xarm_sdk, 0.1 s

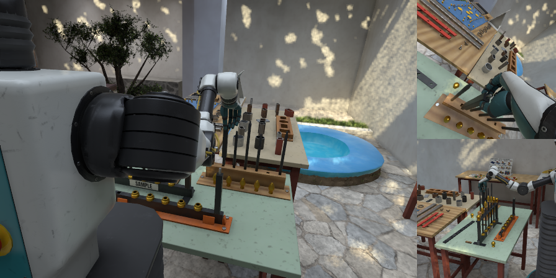R 706 -254 258, 0 -1 -100, 99 -15 0, 15, tips 15 33 124, 22 62 126, 5 63 126, -12 55 122, -28 58 109. Base. Camera -254 -275 585, 92 9 -38, 11 -99 4
arm.set_servo_cartesian([706.4, -253.7, 258.1, -180.0, 0.3, 81.6])
arm.set_gripper_position(129)
arm.move_thumb(15.1, 33.2, 124.1)
arm.move_index(21.6, 62.3, 125.8)
arm.move_middle(4.6, 63.2, 126.0)
arm.move_ring(-12.3, 55.4, 121.9)
arm.move_little(-27.5, 58.1, 109.4)
base.move(0.0, 0.0, 0.0)

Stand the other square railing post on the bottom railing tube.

arm.set_servo_cartesian([688.4, -263.3, 292.1, -179.9, 0.3, 80.1])
arm.set_gripper_position(2)
arm.move_thumb(17.1, 55.1, 115.7)
arm.move_index(20.5, 47.2, 120.7)
arm.move_middle(4.3, 55.6, 122.8)
arm.move_ring(-12.3, 55.8, 122.0)
arm.move_little(-27.5, 58.0, 109.4)
base.move(0.0, -0.1, 0.0)
